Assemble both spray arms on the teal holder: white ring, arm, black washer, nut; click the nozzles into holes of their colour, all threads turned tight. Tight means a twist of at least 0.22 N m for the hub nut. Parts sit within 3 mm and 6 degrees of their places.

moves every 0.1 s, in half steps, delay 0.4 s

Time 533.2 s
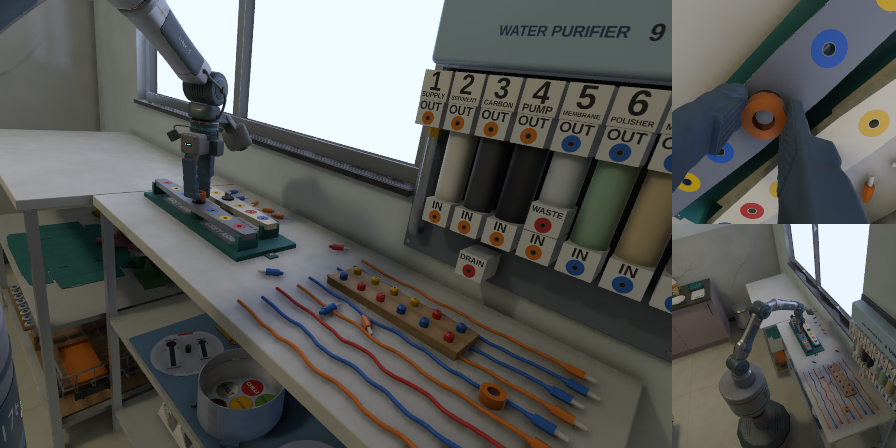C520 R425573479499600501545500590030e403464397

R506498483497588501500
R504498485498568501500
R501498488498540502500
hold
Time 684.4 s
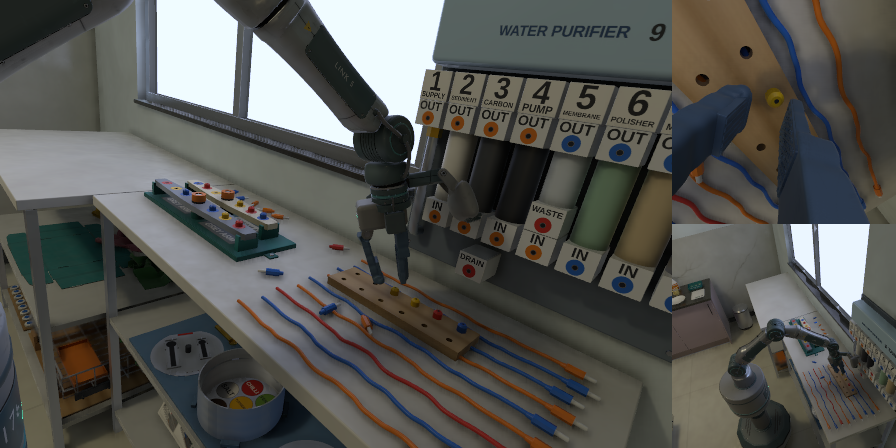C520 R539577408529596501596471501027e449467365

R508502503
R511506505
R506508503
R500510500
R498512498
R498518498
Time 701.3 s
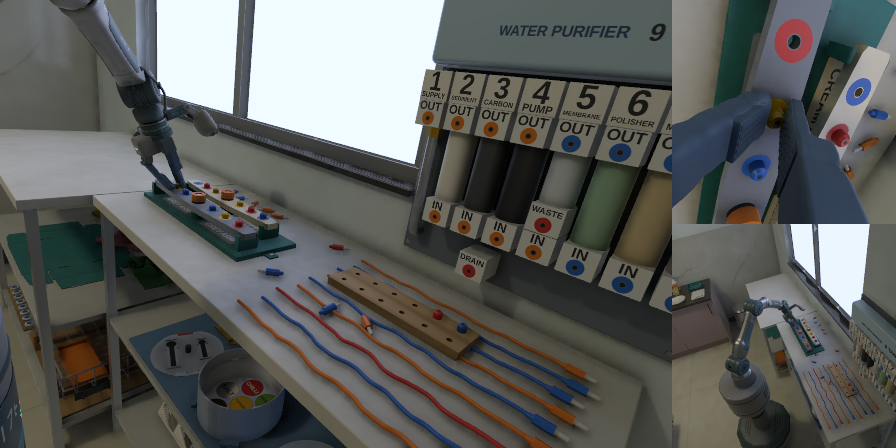C520 R403575499526593526565463566012e384465402

hold
hold
R501494496500500500510
R501494496500500500506
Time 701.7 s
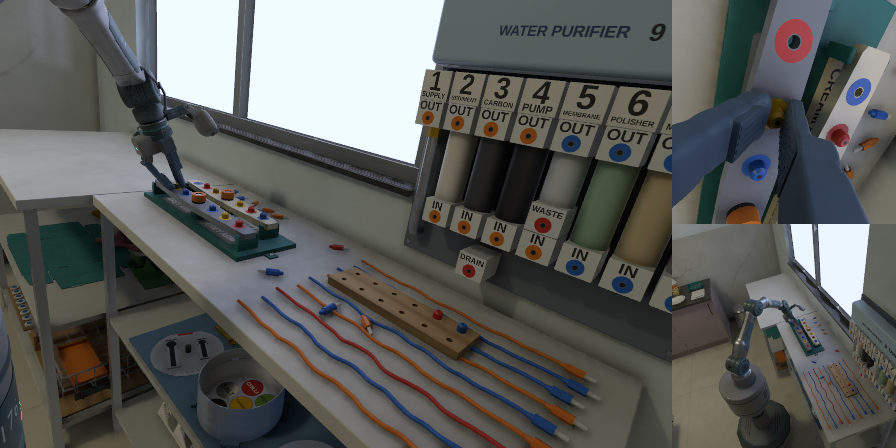C520 R403575499526593525565464567012e384465402

hold
hold
hold
hold
R497490498
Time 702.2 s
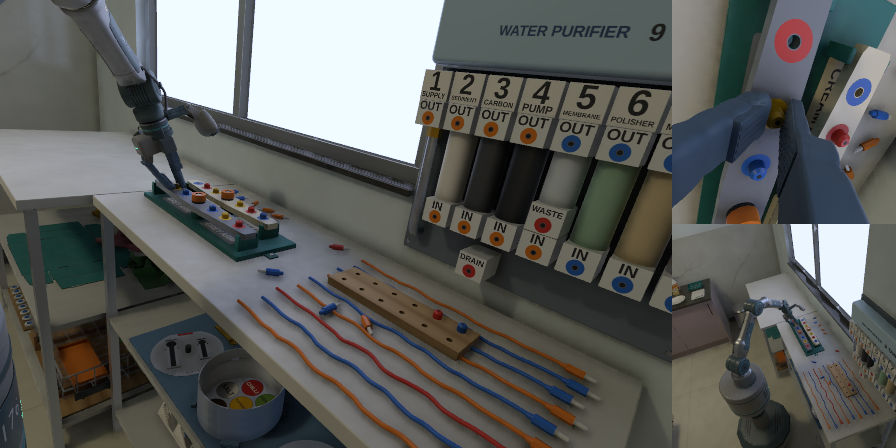C520 R403575499526593525565464567016e384465401

R497476498
R514462487500502500500
R538460470500504500500
R570466448500508500508
R595474431500510500500
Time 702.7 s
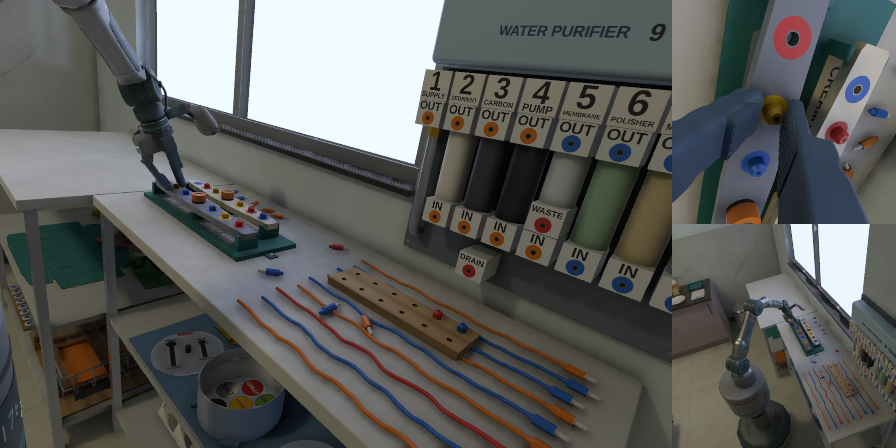C520 R403574499526593525565464567019e384464400

R608482422499512502500
R613488417499514502500
R612492418500516500500
R611492418498516499500
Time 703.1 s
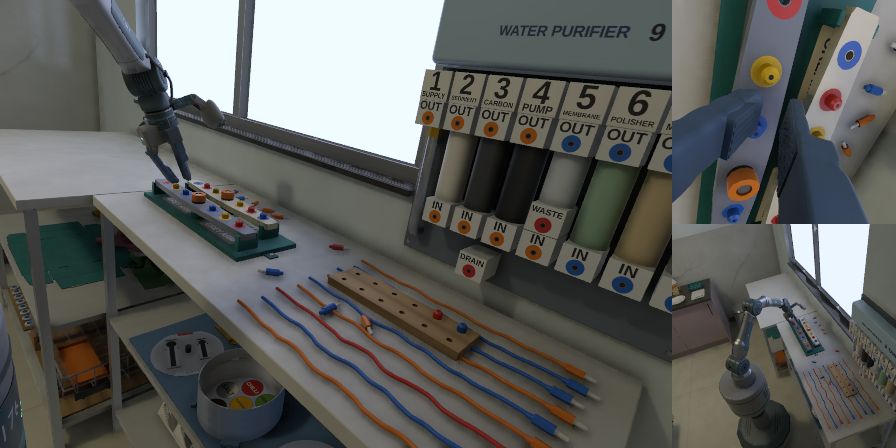C520 R410567494527593524567464565019e387459396

R611494419497518501500
R612496417497518501500
R614498416499520502500
R613498418500520500500
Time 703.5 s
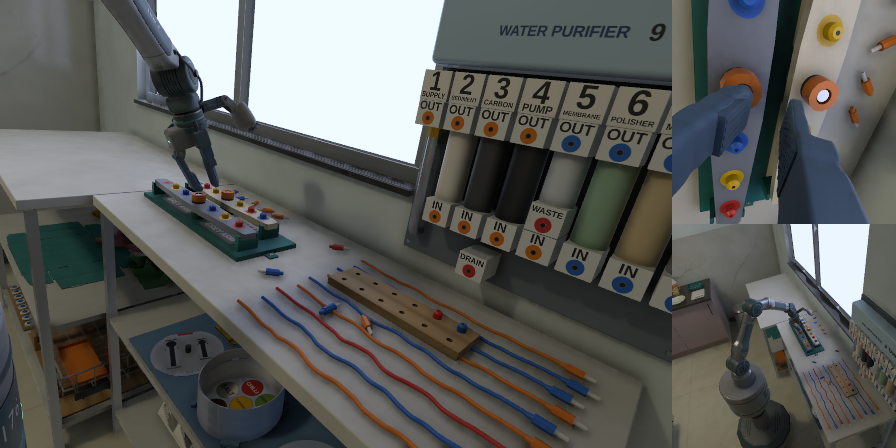C520 R434565478528594522573465558027e397453386

R613500417498520499500
R611498418498520499500
R611500417497520501500
R611502418500520500500
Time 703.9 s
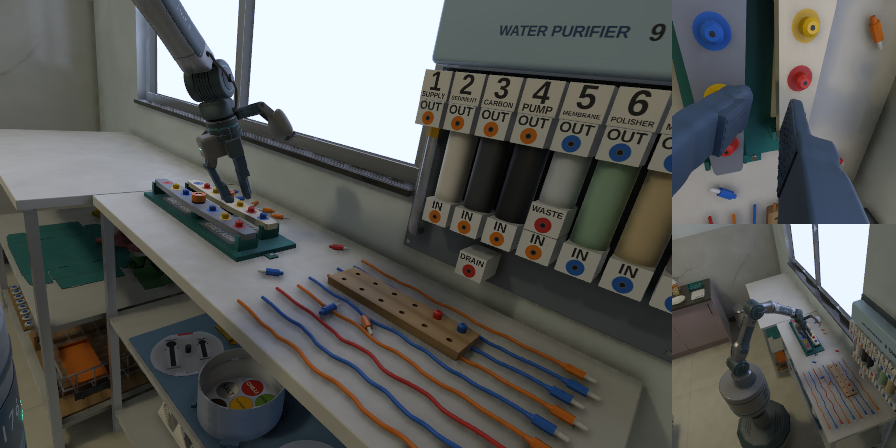C520 R460565459529594517582467547027e409449377

R612504418500522500500
R612504419498520500500
R612504419498520500500
R611506417500520500500
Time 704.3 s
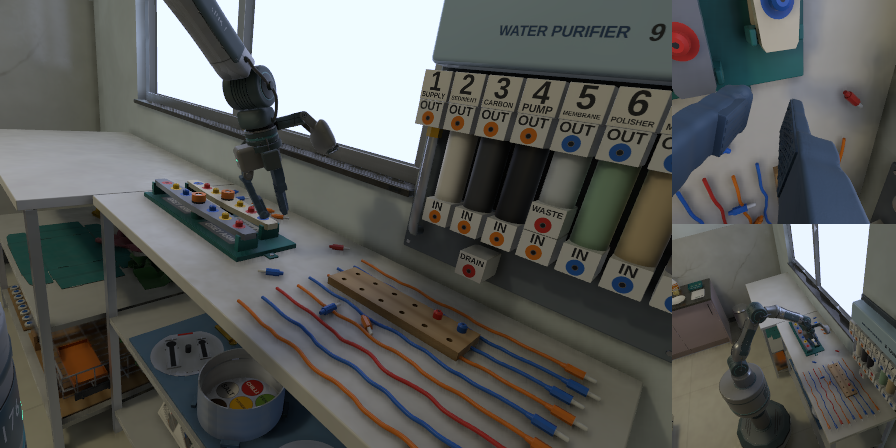C520 R484565442530595512588468535027e419450372

R612506418500518500500
R611508418500518500500
R610510419498518500500
R610512418498516500500
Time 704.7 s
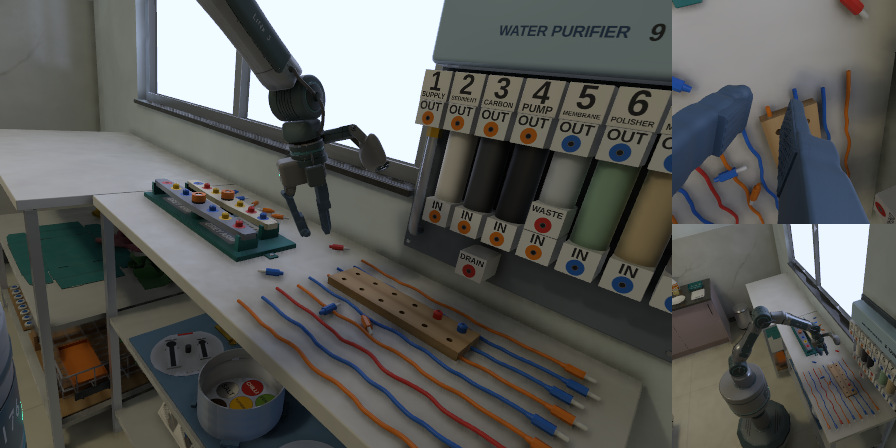C520 R504567428530595508592469524027e427453368

R612514420500514500500
R610520420500512500500
R595524430500510498500
R569526449500508498500
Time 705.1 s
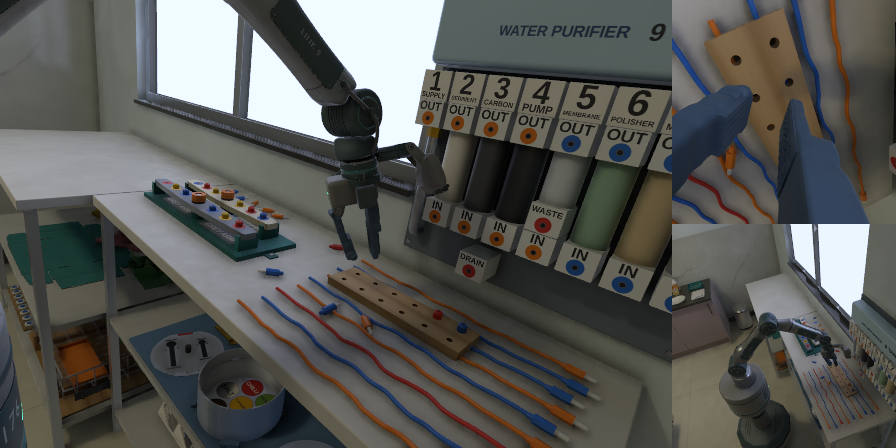C520 R528569411529596504595470511027e440459364

R541520471
R515510488
hold
hold
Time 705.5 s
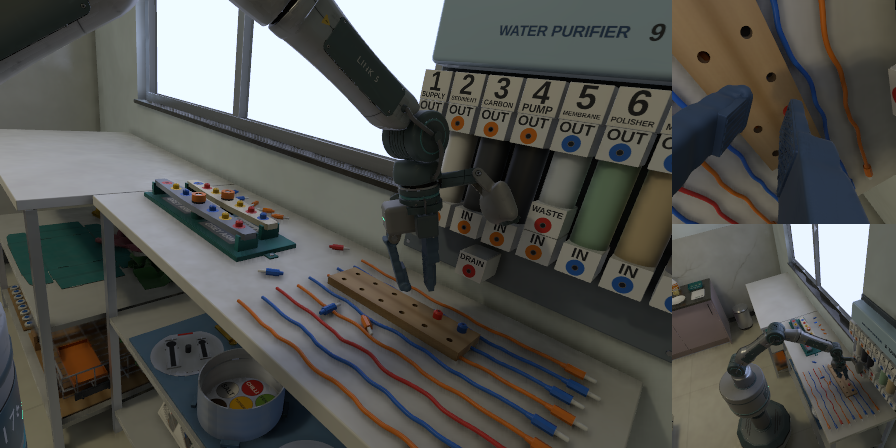C520 R553574394529596501596471502027e457472358

R498496502
hold
hold
hold
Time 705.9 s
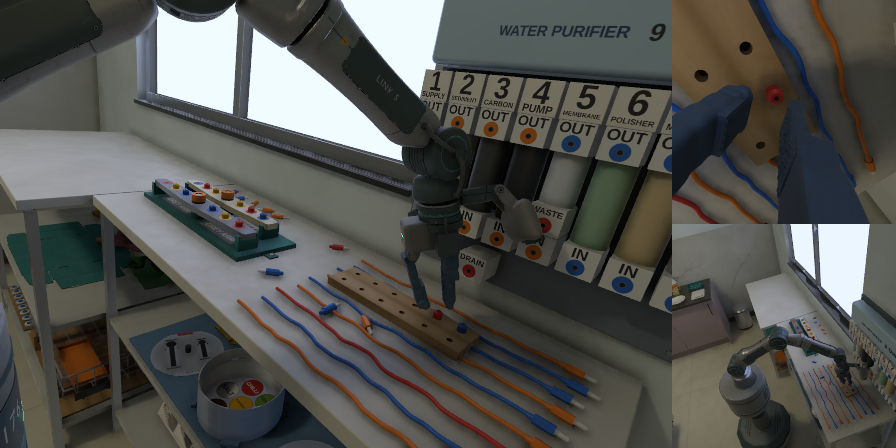C520 R556577391529596501596471501027e458473357

hold
R496496501
R494496503
hold
R498498500
hold
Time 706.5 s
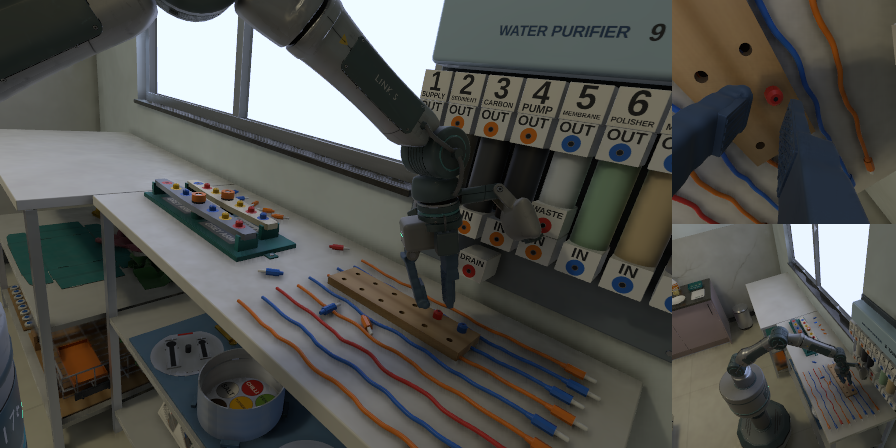C520 R556577392529596501596471501027e458473357

R500498500500500500492
R505500503
R511504507
R509510505
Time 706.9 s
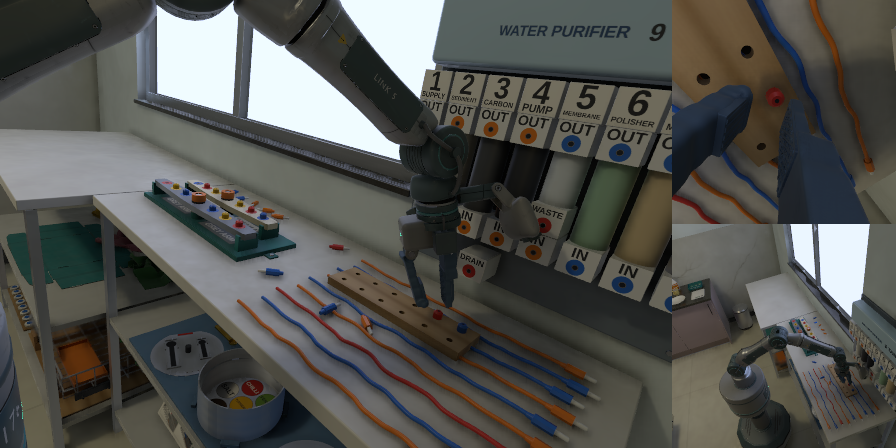C520 R556576392529596501596471501027e458473358

R502512502
R498510500
R496512501
R496520501
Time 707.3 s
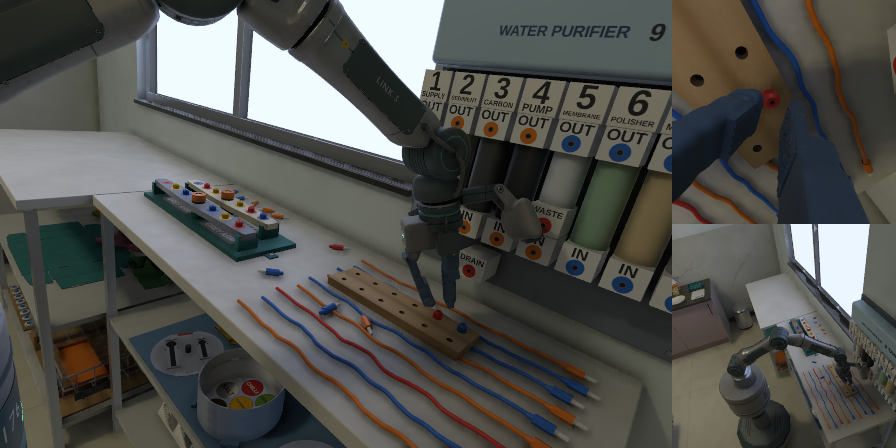C520 R557577393529596501596471501019e459475358

R498526498
R498518498
R498504498500502500489
R498498500
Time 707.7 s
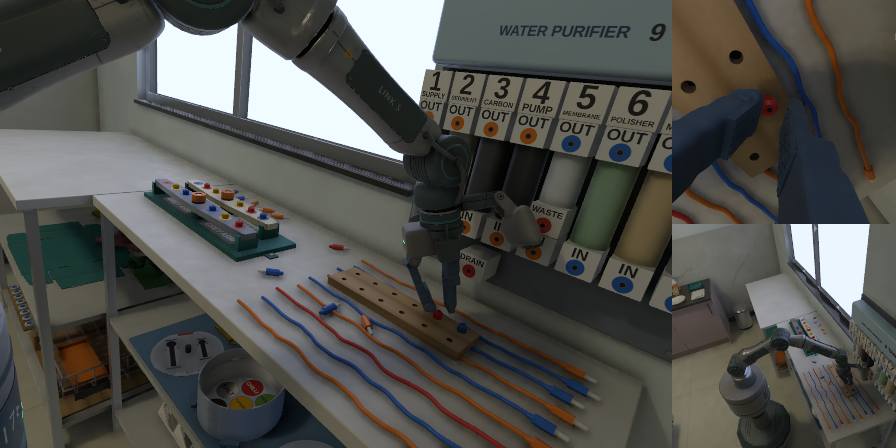C520 R558581393529596501596471501019e460477359

hold
hold
hold
hold
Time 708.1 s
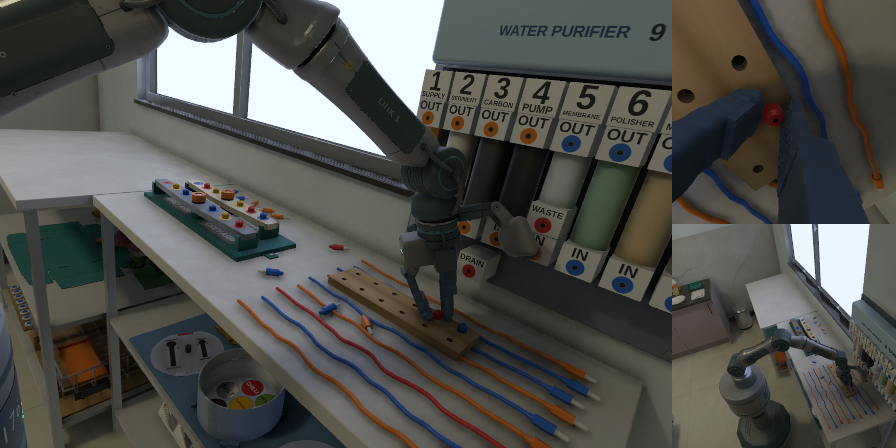C520 R558584393529596501596471500018e461479359

R498494498
R498478498
R494460503
R474446518500496498500
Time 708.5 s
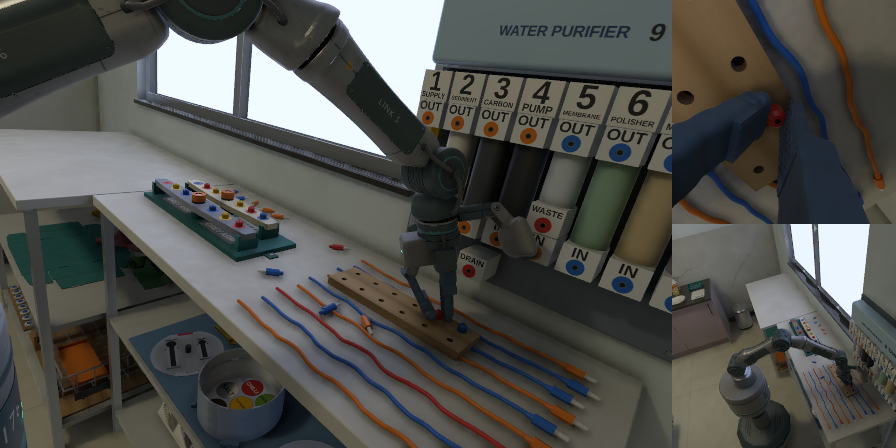C520 R558584393529596500596471500013e461479359

R449444536500494498500
R419448555500492498500
R398458569500490500500
R386468579500488500500
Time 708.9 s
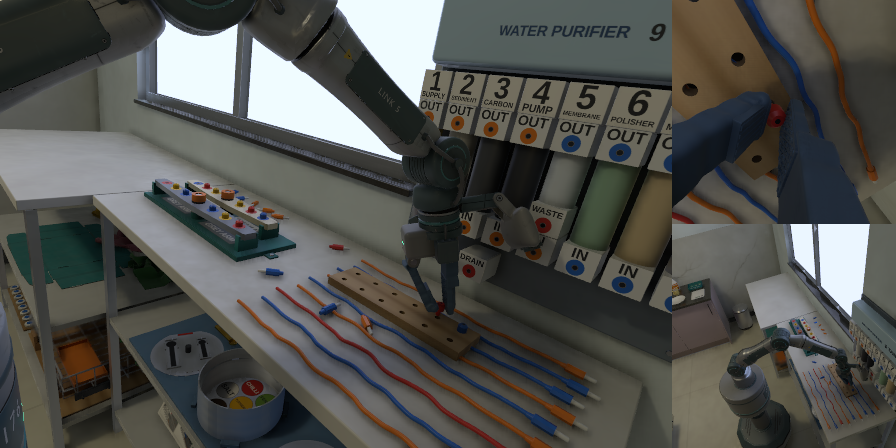C520 R557579394529596501596471501013e460477359

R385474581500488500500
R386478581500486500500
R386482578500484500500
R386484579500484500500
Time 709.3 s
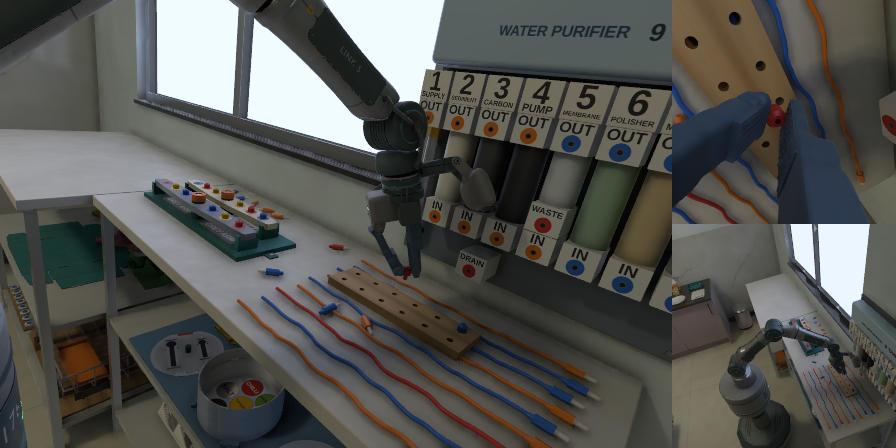C520 R540570406531595503595469507013e449465361

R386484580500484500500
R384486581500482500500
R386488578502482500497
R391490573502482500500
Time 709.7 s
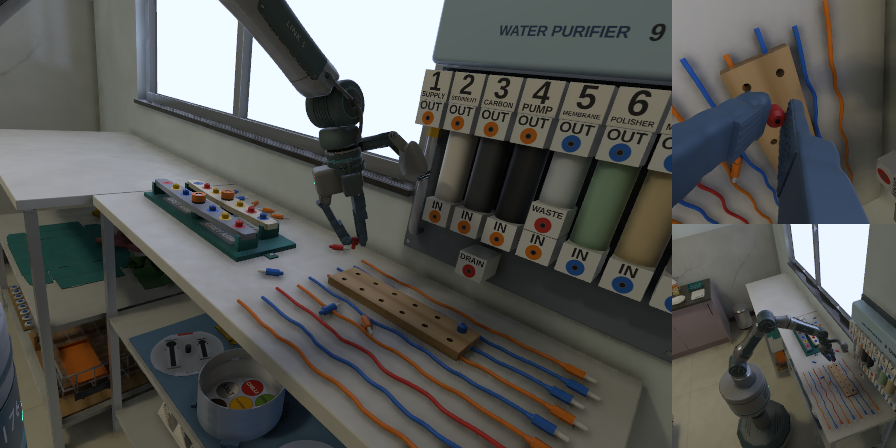C520 R513565424532595506593468518013e431455368

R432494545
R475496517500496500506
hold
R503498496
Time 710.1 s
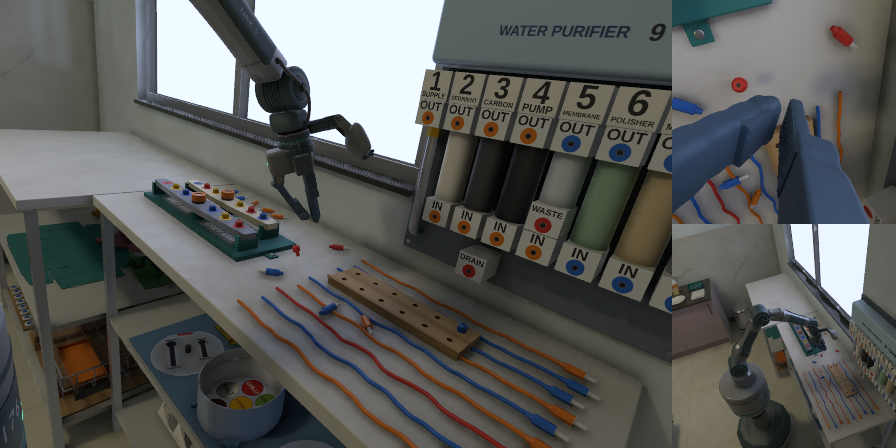C520 R492563439532594509590467528003e422451371

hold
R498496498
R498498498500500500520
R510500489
